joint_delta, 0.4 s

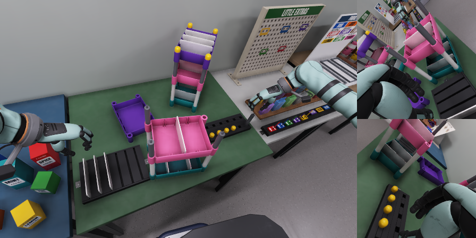R joints 51 59 -41 68 135 -90 -45, 532 -310 935, -1 4 -100, 17 98 4, 31, tips 13 18 105, 18 61 106, 4 61 105. L joints 17 79 -5 111 130 -84 -17, 403 337 1018, 0 0 -100, -42 91 0, 21, tips 13 -22 105, 18 -56 105, 3 -56 105. Torso joints 288. Base. Camera 154 175 1437, 58 -22 -79, -22 -97 11

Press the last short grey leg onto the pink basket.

R508413504301460489362499t500500500m500499501 L499500501501500500500500t500500500m500500500 B500500500
